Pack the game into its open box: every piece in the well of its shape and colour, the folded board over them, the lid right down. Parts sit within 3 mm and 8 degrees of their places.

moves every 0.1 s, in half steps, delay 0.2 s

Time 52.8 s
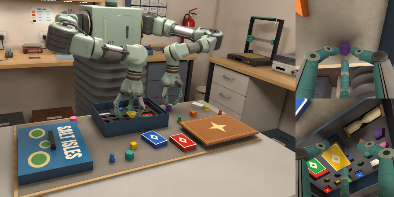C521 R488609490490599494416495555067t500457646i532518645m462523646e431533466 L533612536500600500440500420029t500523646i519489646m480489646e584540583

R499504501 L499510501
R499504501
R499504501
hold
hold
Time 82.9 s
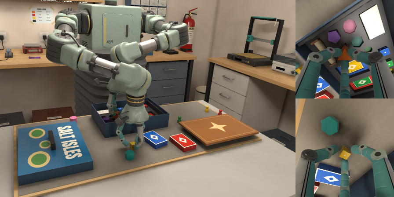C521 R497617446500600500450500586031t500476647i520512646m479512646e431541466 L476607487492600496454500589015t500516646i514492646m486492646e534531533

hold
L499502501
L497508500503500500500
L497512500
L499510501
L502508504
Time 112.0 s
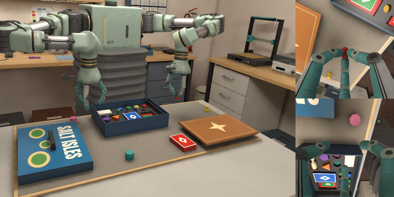C521 R446600489499600501496499600070t500457646i538522647m463521646e379536470 L537594518499599488401500515010t500514646i511494647m489494646e583521578

R463544499 L354510474492514503500
L357518474492512503500
L360528474492512503500
R500498503500500500500 L366538476493510502500
L391548483
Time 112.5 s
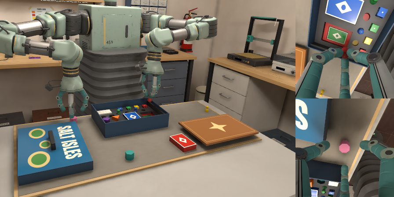C521 R431609488500600500480500598070t500457646i538522647m463521646e363537478 L507596512496598483403500525010t500514646i511494647m489494646e569525557

L423554490496504502500
L459540495
hold
L496506502
hold
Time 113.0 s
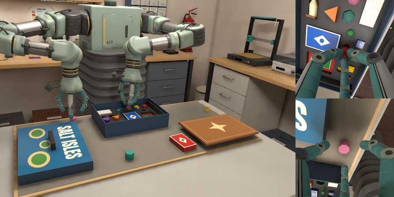C521 R431609488500600500480500598070t500457646i538522647m463521646e363537478 L486605508494598480404500530010t500514646i511494647m489494646e554533544

Lt500496498i495503497m505501498
L500498503
hold
R500498503
R503498503 L504498504
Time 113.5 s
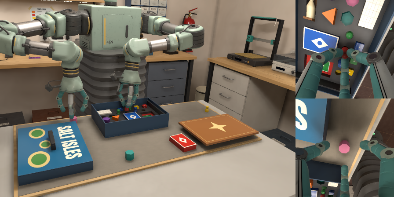C521 R431609488500600500480500598070t500457646i538522647m463521646e363537478 L485606508494598480405500530010t500513646i511494647m489493646e554534544

hold
L504498504
R502498504 L502498504
hold
hold
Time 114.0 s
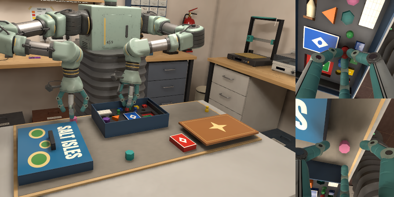C521 R431609488500600500480500598070t500457646i538522647m463521646e364537478 L486607508494598480405500530010t500513646i511494647m489493646e554534544

hold
Rt500508500i493496500m507496500 L500504503499500501500
R500496503t500512500i490494500m510494500 L500510503496500502500
Rt500512500i490494500m510494500 L503512503i494502497m504503498
Rt500512500i489494500m510494500 L503510503
Rt500502499i497498499m502499499 L502508504499500501500
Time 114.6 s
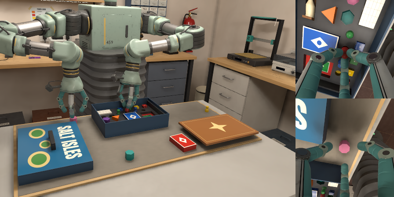C521 R431609488500600500480500598055t500466647i531518647m469518646e364537478 L486608508493597479405500530010t500513646i511494647m489493646e554534544

Rt500504499i494497498m506497498 L500506506
Rt500501500i499499500m501500500 L500508506
Rt500504499i496498499m504498499 L502510504
Rt500504499i496498499m504498499 L500510503
Rt500499501i501500501m499500501
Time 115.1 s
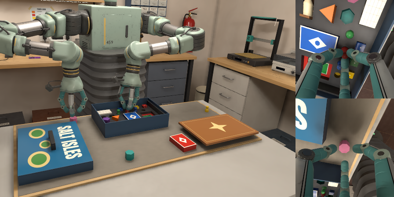C521 R431609488500600500480500598038t500473646i524514646m477514646e364537478 L486610508492597478405499530010t500513646i511493646m488494646e555536545

Rt500501500i498499500m502499500
R500500503t500500501i500500501m500500501
R500510503500504500500t500502500i498499500m502499500
R500524503500508500500t500500501i500500501m500500501
R500532503500508500500t500502499i497498499m503498499
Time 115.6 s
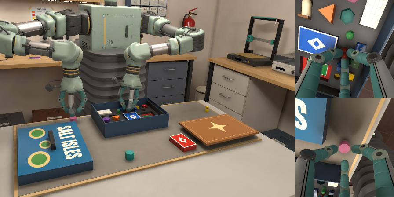C521 R431609488500600500480500598033t500475646i521512646m479512646e364537478 L486611508492597478405499530010t500513646i511493646m488494646e555537545

R500532503t500499501i501500501m499500501
R500522503
Rt500499501 Li495504498m505501498
hold
hold
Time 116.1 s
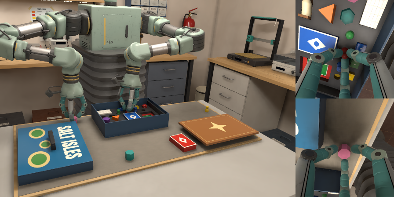C521 R431615488500600500483500599033t500475647i521512647m479512647e364540478 L486611508492597478405499530010t500513646i511493646m488494646e555537545

hold
Rt500506500i495497500m505498500 Lt500498499i497502499m503501499
Lt500499500i499500500m500501500
Rt500506500i494497500m505497500 Lt500502500i501499500m499499500
Rt500502499i497499499m502499499 Lt500503500i502499500m497498500
Rt500505498i494497497m506496497 Li502499499
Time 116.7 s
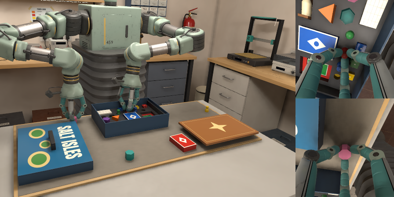C521 R431616488500600500483500599026t500480647i518510647m482511647e364540478 L486611508492597478405499530011t500513646i512493647m488494646e555537545

Lm498499500
Rt500504498
L500496503
R500480503 L500490503i501500500
R500452503 L500476503
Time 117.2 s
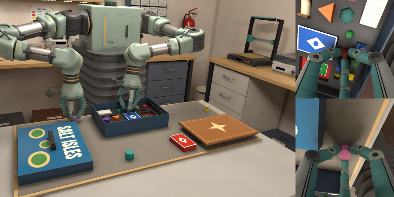C521 R431616488500600500483500599024t500481647i517510647m482510647e364540478 L486611508492597478405499530016t500516646i514492647m486492646e555538545

R500414503499500501500 L503458500t500501500
R503384503499502501500 L508440500504500498500
R516378506495506503500 L524430497510500495500t500501501
R537392509490510505500 L546428493517500493500m499499500
R570422512486516509500e612466441 L574438489522500493500
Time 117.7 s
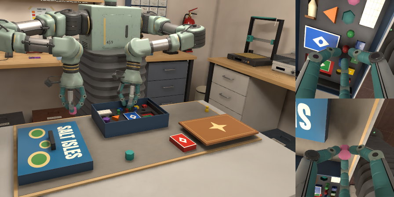C521 R431602488499600499484500599024t500481646i517510647m482510647e363536478 L487605508493597479405499530017t500517646i515492647m486492646e555534545

R604456516482520514500 L600452482526500491500
R628482518481524515500 L608470481526500491500
R638500519480524514500 L600482485522500493500
R620522519482520511500 L573492490515500495500
R586554515
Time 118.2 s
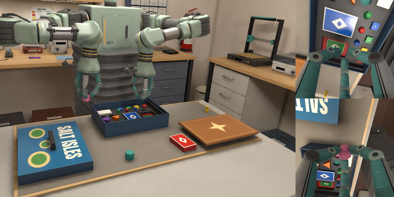C521 R448590489491599490496510599024t500481646i517510647m482510647e386530467 L503595505498600495405500530018t500517647i515492647m485491646e560522548

R549578511495506503500
R522586506
R507570504
R503542503
hold
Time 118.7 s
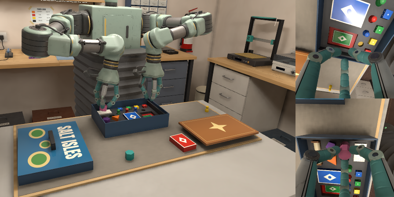C521 R463603491486598484503516599024t500481646i517510647m482510647e412536464 L510594504500600500405500530018t500517647i515492647m485491646e561519550

hold
R500498503 L502498504
hold
hold
hold
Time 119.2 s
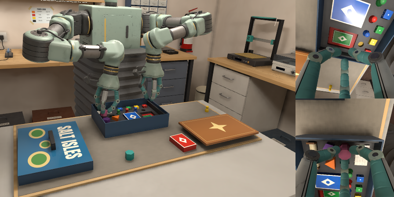C521 R463607491486598484503516599024t500481646i517510647m482510647e412540464 L511594504500600500405500530018t500517647i515492647m485491646e561519550

R499502501500502500500
R499506499500504500500
R499508499
R500508500
R500508503
R500508506i496497498m507497497
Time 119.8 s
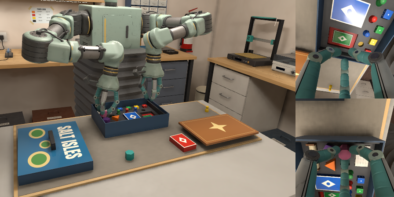C521 R463608491486598485504516599024t500481646i517510647m482510647e412541464 L511594504500600500405500530018t500517647i515492647m485491646e561519550

R500508506
R502510504
hold
R500504503
hold
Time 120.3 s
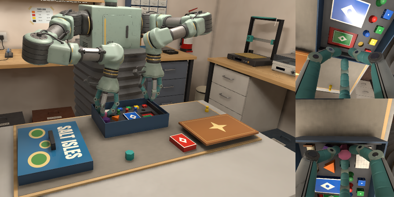C521 R463610491486598485504516599024t500480646i518509647m483510646e412542464 L511594504500600500405500530018t500517647i515492647m485491646e561519550

hold
hold
Rt500502499i497499499m503498499 L513498512
Rt500501500i499500500m501500500 L527498521
Rt500498500i501501500m499501500 L537498528
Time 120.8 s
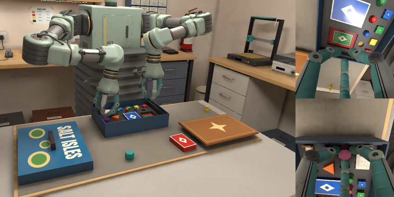C521 R463611491486598485504516599024t500480646i518509647m483510646e412543465 L511594504500600500405500530018t500517647i515492647m485491646e561519550

Rt500497500i503501500m498501500 L534496528
Rt500496500i504502500m497502500 L524496521
R500496503
R500484503t500498500m498501500
R501470499i501501500
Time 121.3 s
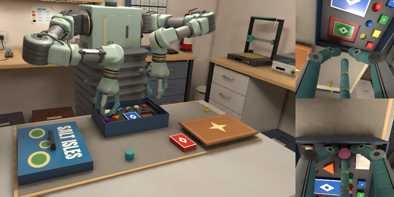C521 R463611491486598485504516599031t500477647i521511647m480512647e412543465 L516594508500600500405500530018t500517647i515492647m485491646e566519555

R508452488500496500500
R518442471500490500500
R532442443503478500500 L500498503
R545450417505466497500
R550462402507458495500
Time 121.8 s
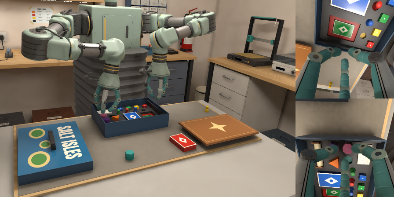C521 R464604488486598484501516599034t500475647i522512647m479513647e412539464 L517594508500600500405500530018t500517647i515492647m485491646e567519555

R553474399508454494500
R549484404508452494500
R547490408508452494500
R548494411508452497500
R548496414508452497500
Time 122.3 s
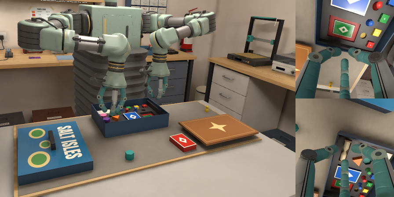C521 R475598469493599487473510596034t500475647i522512647m479513647e410531463 L517594508500600500405500530018t500517647i515492647m485491646e567519555

R548498414508450497500
R546502412508450497500
R549508410508450500500
R549514407508452500500
R551530404508452500500
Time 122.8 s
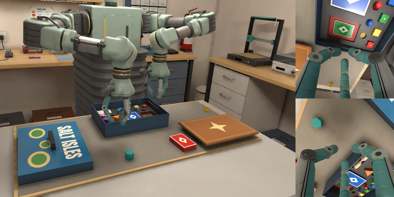C521 R484598451499600493442505582034t500475647i522512647m479513647e414530463 L517594508500600500405500530018t500517647i515492647m485491646e567519555

R549546407507456501500
R540558426506466500500
R527560452503478500500
R512544478500488500500
R504524493
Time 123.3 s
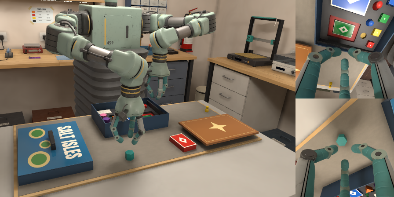C521 R494606433500600500421500561034t500475647i522512647m479513647e431533466 L517594508500600500405500530018t500517647i515492647m485491646e567519555

hold
hold
hold
hold
R499506504t500501500i499500500m501499500
R499514504
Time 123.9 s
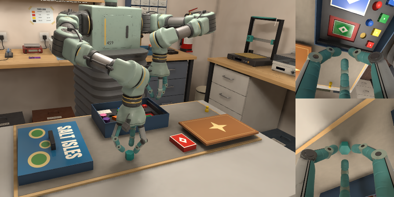C521 R495611430500600500419500558034t500475647i522512647m479513647e436537467 L517594508500600500405500530018t500517647i515492647m485491646e567519555

R499524504
R499524504
R499518504
hold
hold
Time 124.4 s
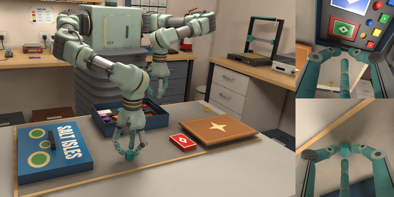C521 R495614430500600500419500559032t500476647i521512647m480512647e436539467 L517594508500600500405500530018t500517647i515492647m485491646e567519555

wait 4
R497496503
hold
hold
hold
Rt500504500i496498500m504498500
Rt500505500i495497500
Rt500505500i495497500m505497500
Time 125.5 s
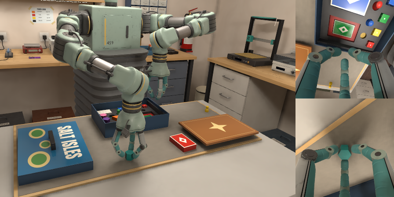C521 R495616430500600500419500559032t500476647i521512647m480512647e436540467 L517594508500600500405500530018t500517647i515492647m485491646e567519555

Rm502499500
Rt500503499i495498498m505497498
Rt500504498i494497497m506496497
R497492506t500506498i493496497m507496497
R498468509500498500500
